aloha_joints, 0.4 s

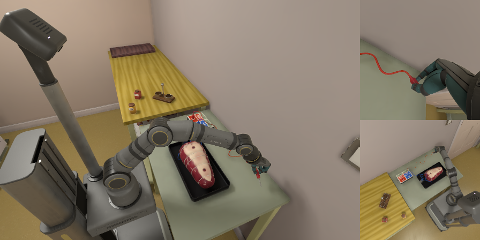R joints 5 40 -20 69 14 35 -3, 634 -180 89, -1 -2 -100, 93 -38 0, 2, tips 13 28 104, 13 48 105, 6 37 55. Torso joints 461. Base. Camera 148 -495 772, 28 73 -63, 93 -37 -2
[0.085, 0.705, -0.350, 1.212, 0.247, 0.619, -0.057, 0.02, 0.013, 0.028, 0.104, 0.013, 0.048, 0.105, 0.006, 0.037, 0.055, 0.461, 0.000, 0.000, 0.000]

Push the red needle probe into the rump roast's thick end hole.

[0.382, 0.505, -0.033, 1.366, 0.555, 0.751, -0.501, 0.00, 0.013, 0.038, 0.101, 0.015, 0.040, 0.102, 0.006, 0.037, 0.054, 0.461, 0.000, 0.000, 0.000]
